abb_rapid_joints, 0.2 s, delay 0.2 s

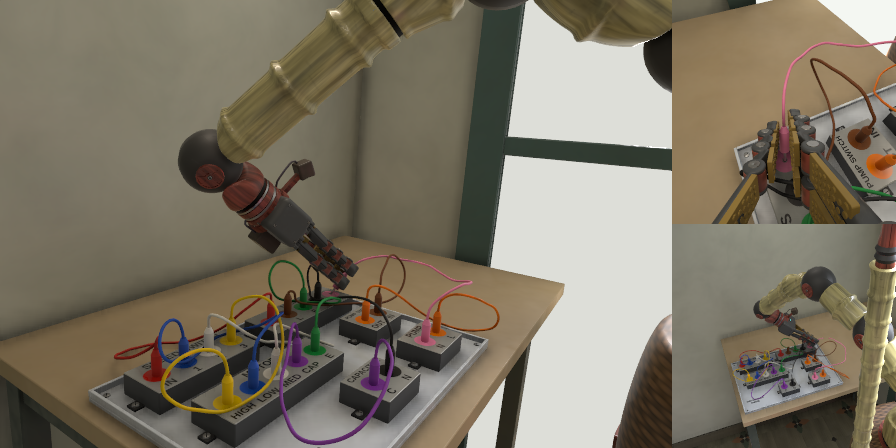R joints -31 51 7 74 -33 89 -32, 599 167 69, -19 -74 -64, -97 24 1, 10. Torso joints 141. Camera 107 737 316, 65 -73 -22, -74 -67 6
MoveAbsJ [-31.0,50.9,7.4,73.5,-32.5,88.7,-32.0], vmax, fine, tool0;
g_MoveTo 9.6;
Set_torso [140.9];

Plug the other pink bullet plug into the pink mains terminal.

MoveAbsJ [-28.8,43.8,8.6,78.9,-26.3,76.8,-34.7], vmax, fine, tool0;
g_MoveTo 0.0;
